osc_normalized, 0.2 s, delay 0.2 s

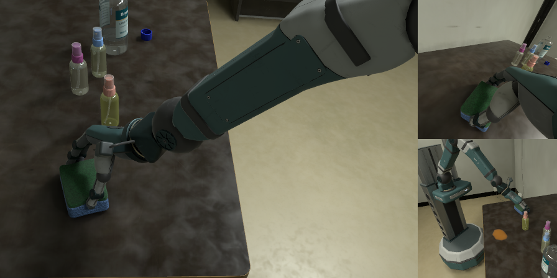R 662 154 33, 15 45 -88, 93 -37 -3, 82, tips 15 -2 124, 21 94 125, 4 96 125. Camera 238 448 621, 40 -61 -68, -76 -64 12

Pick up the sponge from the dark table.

[0.000, 0.000, 0.000, 0.000, 0.000, 0.000, -0.10, 0.001, 0.007, -0.001, 0.000, 0.000, 0.000, 0.000, -0.009, 0.000]
